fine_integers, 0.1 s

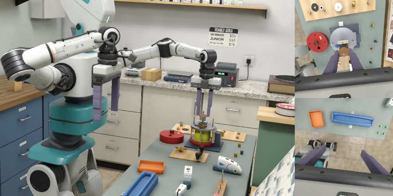R 320 -340 271, 0 0 -100, 0 -100 0, 128. L 550 217 162, 0 0 -100, 100 3 0, 35. Base. Camera 877 -1585 654, -31 92 -23, 94 33 5
32001,-33976,27138,31383,-19,22,12800,55025,21742,16244,21916,22484,0,3519,0,0,0

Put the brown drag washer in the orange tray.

32000,-33983,27129,31384,-19,23,12800,55024,21741,15644,21908,22485,1,3394,5,2,2
